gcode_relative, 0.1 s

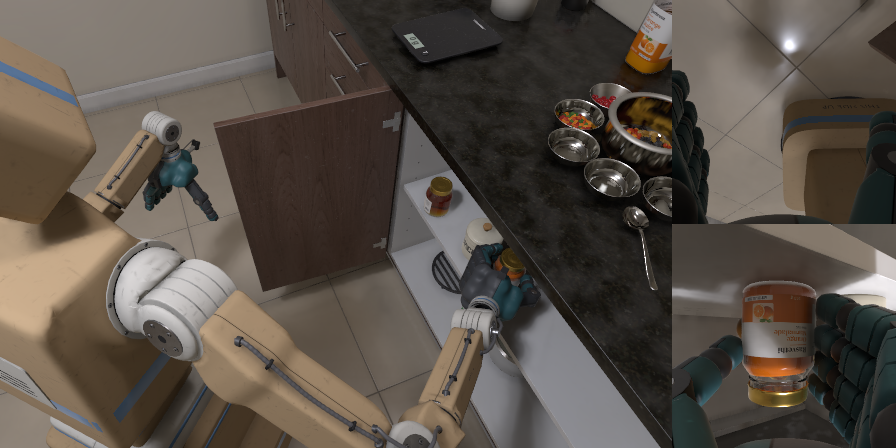R 567 -654 589, 88 -16 -45, 18 98 -1, 62, tips 0 -50 180, 43 38 184, 14 38 184, -14 38 184, -43 38 184. L 504 241 494, -12 0 -99, 0 -100 0, 156, tips 0 97 180, 43 -93 183, 14 -93 183, -14 -93 183, -43 -93 183. Camera -110 -536 1543, 55 26 -80, 40 -92 -2

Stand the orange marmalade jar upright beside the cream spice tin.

T1 G91 G1 X0.3 Y-0.2 Z-0.6 A0.0 B0.0 C0.0 S47.5
T1 M100 (thumb) 0.0 -3.5 0.9
T1 M100 (index) 0.0 1.6 0.2
T1 M100 (middle) 0.0 1.6 0.2
T1 M100 (ring) 0.0 1.6 0.2
T1 M100 (little) 0.0 1.6 0.2
T2 G91 G1 X0.0 Y0.1 Z0.0
